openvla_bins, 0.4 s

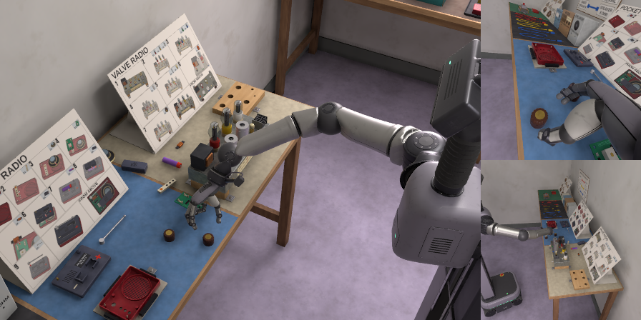R -95 175 1565, 13 95 28, -96 20 -21, 56, tips 12 5 104, 20 73 106, 6 74 105, -8 34 56. Base. Camera 1289, 1 -71 -71

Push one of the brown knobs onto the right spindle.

131 154 135 128 128 128 126 128 133 128 128 123 128 128 123 128 128 128 128 128 128 128
